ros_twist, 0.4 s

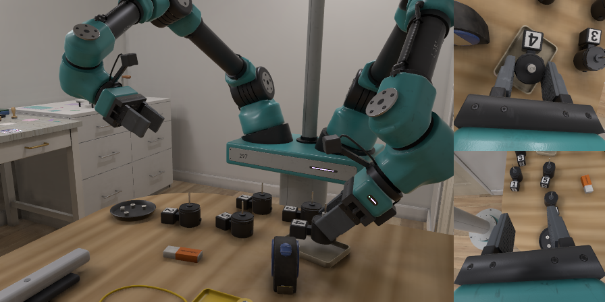R 692 -71 982, -22 82 -53, 96 26 1, 50. L 674 320 856, 18 -67 -72, -97 -25 -1, 41. Camera 1266 506 1122, -81 -54 -24, -55 83 0

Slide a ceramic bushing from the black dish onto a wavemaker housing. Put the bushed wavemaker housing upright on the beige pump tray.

right_twist: {linear: {x: 0.000, y: 0.000, z: 0.000}, angular: {x: 0.00, y: 0.00, z: 0.00}}
right_gripper: {position: 0.050}
left_twist: {linear: {x: 0.005, y: 0.003, z: -0.010}, angular: {x: 0.00, y: 0.00, z: 0.00}}
left_gripper: {position: 0.031}
